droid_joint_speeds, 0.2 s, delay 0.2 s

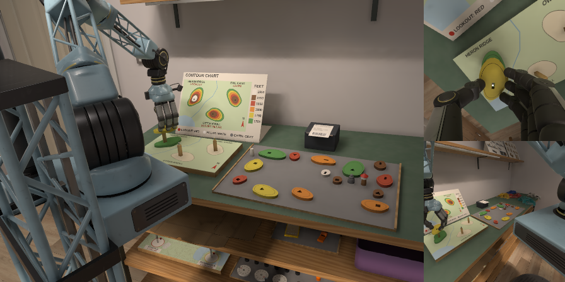R joints -74 52 -40 93 41 52 123, 550 525 121, -2 -1 -100, -26 -97 2, 41, tips 0 -32 176, 30 28 179, 0 33 179, -30 23 177. Torso joints 566. Base. Camera -219 -661 661, 59 69 -42, 73 -68 -9

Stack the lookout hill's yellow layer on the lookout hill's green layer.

[0.01, 0.02, 0.02, 0.02, 0.02, -0.03, -0.02, 0.83, 0.000, 0.000, 0.000, 0.000, 0.000, 0.000, 0.000, 0.000, 0.000, 0.000, 0.000, 0.000, 0.000, 0.000, 0.000, 0.00]
